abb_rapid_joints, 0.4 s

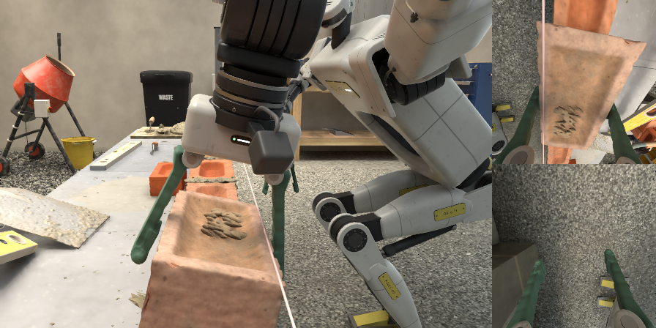R joints 68 94 -66 136 -52 -28 -157, 320 -483 396, 0 0 -100, -98 -17 0, 124. L joints 19 121 -2 64 -56 50 -2, 599 767 690, 21 -16 -97, 98 0 21, 124. Torso joints 45. Camera 592 1157 878, -7 -97 -22, -100 7 1
T_ROB_R: MoveAbsJ [68.0,93.8,-66.3,135.8,-52.1,-27.7,-156.8], vmax, fine, tool0;
T_ROB_R: g_MoveTo 124.0;
T_ROB_L: MoveAbsJ [18.9,121.2,-1.7,63.5,-56.3,49.6,-2.3], vmax, fine, tool0;
T_ROB_L: g_MoveTo 124.0;
Set_torso [45.4];

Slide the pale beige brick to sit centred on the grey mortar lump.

T_ROB_L: MoveAbsJ [18.7,121.3,-1.7,63.4,-56.2,49.8,-2.3], vmax, fine, tool0;
T_ROB_L: g_MoveTo 80.5;
